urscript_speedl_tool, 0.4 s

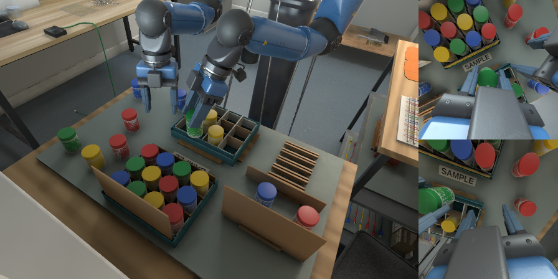R -117 422 514, -1 98 -17, -100 0 5, 62. L -30 398 454, -39 90 -16, -37 0 93, 43. Base. Camera 546, 3 73 69, 100 -4 0

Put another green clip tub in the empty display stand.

speedl(in_tool([0.168, 0.211, 0.032, -0.15, 0.23, 0.65]), a=5) # right
rq_move(87) # right
speedl(in_tool([-0.057, 0.084, -0.024, -0.12, 0.00, 0.29]), a=5) # left
rq_move(148) # left
set_base([0.000, 0.000, 0.000])
